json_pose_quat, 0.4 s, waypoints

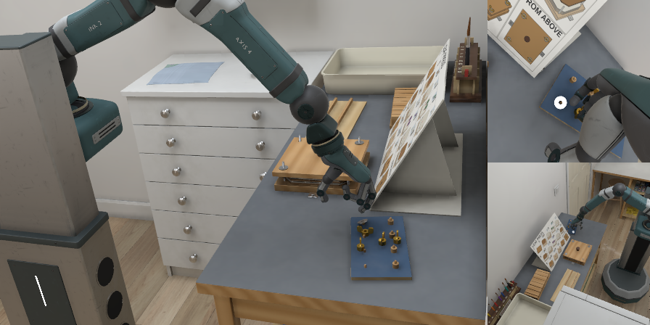R 114 -607 59, -2 27 -96, 6 -96 -27, 42, tips 15 7 119, 15 86 119, 6 44 74. Base. Camera -950 -848 711, 83 35 -44, 33 -93 -12
{"arm": {"position": [0.114, -0.607, 0.059], "rotation": [0.138, -0.990, -0.031, 0.004], "gripper": 0.042, "thumb": [0.015, 0.007, 0.119], "index": [0.015, 0.086, 0.119], "middle": [0.006, 0.044, 0.074]}, "base": [0.000, 0.000, 0.000]}

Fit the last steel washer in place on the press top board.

{"arm": {"position": [0.121, -0.606, 0.032], "rotation": [0.139, -0.990, -0.037, 0.005], "gripper": 0.043, "thumb": [0.015, 0.007, 0.118]}}
